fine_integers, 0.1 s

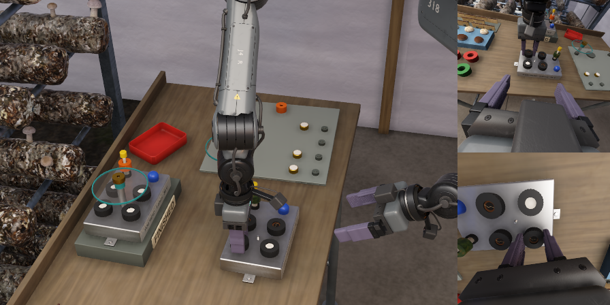R 468 -108 60, 0 0 -100, 48 88 0, 39. L 278 12 162, 66 -56 -50, -64 -77 0, 94. Base. Camera 798 893 1111, -24 -75 -61, -94 33 -5
46762,-10830,5996,-7755,-30424,-51,3859,27789,1184,16181,23118,-8395,13338,9400,0,0,0

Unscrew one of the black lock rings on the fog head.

46632,-10878,5794,-7734,-30455,-44,4951,27742,1125,16179,23116,-8391,13331,9400,-7,11,-2
